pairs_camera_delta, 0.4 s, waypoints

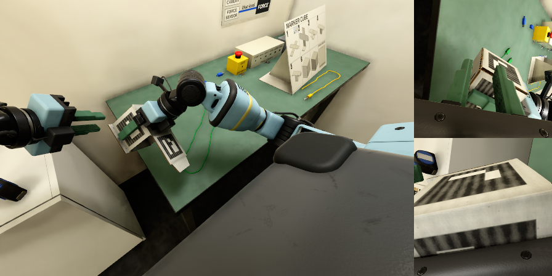R -201 -16 469, -78 51 36, 32 -17 93, 92. L -277 -39 402, 31 -15 94, 56 -76 -31, 27. Base. Camera 1231, 0 -63 -77

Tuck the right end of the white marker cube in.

R: position x=+0 y=+0 z=+0 rotation rx=+0.0 ry=+0.0 rz=-0.1 grip=-7 | L: position x=+32 y=+22 z=-66 rotation rx=+5.2 ry=-2.4 rz=+15.4 | base forward=+0 left=+0 turn_left=+0.0
